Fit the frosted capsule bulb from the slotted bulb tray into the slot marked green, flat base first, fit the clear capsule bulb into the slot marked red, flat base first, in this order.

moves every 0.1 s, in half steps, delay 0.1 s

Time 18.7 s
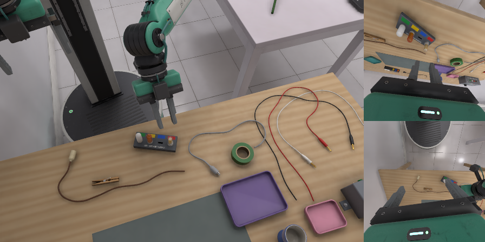C560 R428602339500600500587500549110e372485302 L493643329522582447592500539048e517598444

L492454517e510494503
L496472509
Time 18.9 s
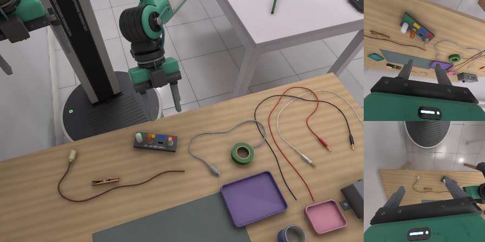C560 R428602340500600500587500549110e372485302 L493637331522582447592500539060e518597445

hold
L499496502
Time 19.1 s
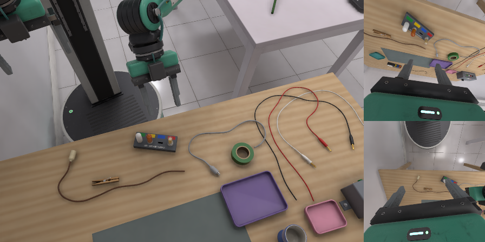C560 R428602340500600500587500549110e372485302 L492635332522582447592500539060e518597445

hold
hold
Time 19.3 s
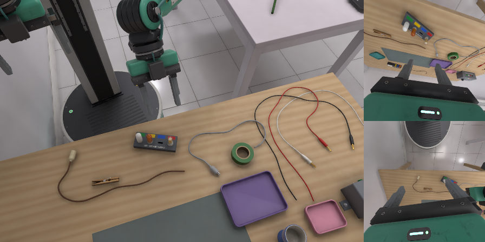C560 R428602339500600500587500549110e372485302 L492635332522582447592500539060e518597445

hold
hold
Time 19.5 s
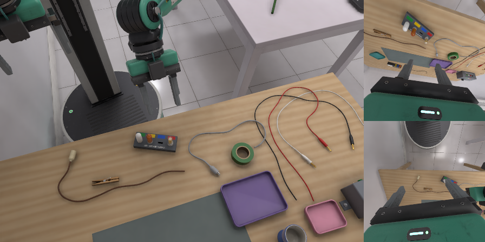C560 R428602339500600500587500549110e372485302 L492635332522582447592500539060e518597445

hold
hold
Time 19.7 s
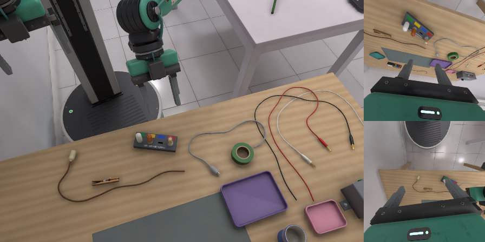C560 R428602339500600500587500549110e372485302 L492635332522582447592500539060e518597445

hold
hold
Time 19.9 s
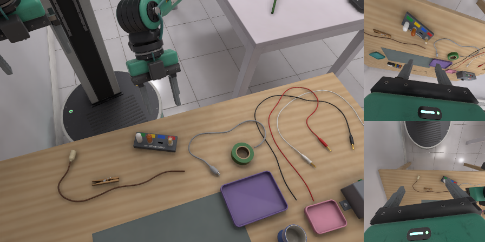C560 R428602339500600500587500549110e372485302 L492635332522582447592500539060e518597445

done
